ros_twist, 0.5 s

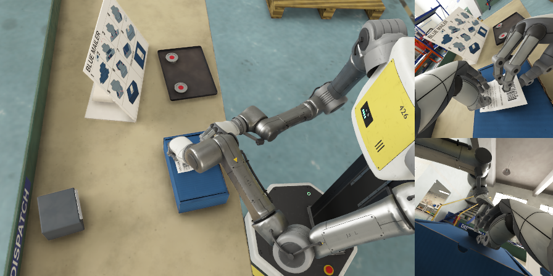R 560 -87 112, 70 50 -51, 51 14 85, 17, tips 16 33 134, 26 65 135, 7 66 135, -11 43 71. L 631 -73 96, 0 0 -100, -50 87 0, 18, tips 16 -34 134, 26 -69 135, 7 -67 135, -11 -43 72. Base. Camera 721 496 1141, -15 -52 -84, -99 9 11

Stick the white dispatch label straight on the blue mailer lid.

right_twist: {linear: {x: -0.007, y: -0.002, z: 0.001}, angular: {x: 0.00, y: 0.00, z: 0.00}}
right_gripper: {position: 0.014}
right_thumb: {thumb_x: 0.000, thumb_y: 0.003, thumb_z: 0.000}
right_index: {index_x: 0.000, index_y: 0.000, index_z: 0.000}
right_middle: {middle_x: 0.000, middle_y: 0.000, middle_z: 0.000}
right_ring: {ring_x: 0.000, ring_y: 0.000, ring_z: 0.000}
left_twist: {linear: {x: 0.000, y: 0.000, z: 0.000}, angular: {x: 0.00, y: 0.00, z: 0.00}}
left_gripper: {position: 0.022}
left_thumb: {thumb_x: 0.000, thumb_y: 0.000, thumb_z: 0.000}
left_index: {index_x: 0.000, index_y: 0.000, index_z: 0.000}
left_middle: {middle_x: 0.000, middle_y: -0.002, middle_z: 0.001}
left_ring: {ring_x: 0.000, ring_y: 0.000, ring_z: 0.000}
cmd_vel: {linear: {x: 0.000, y: 0.000}, angular: {z: 0.000}}
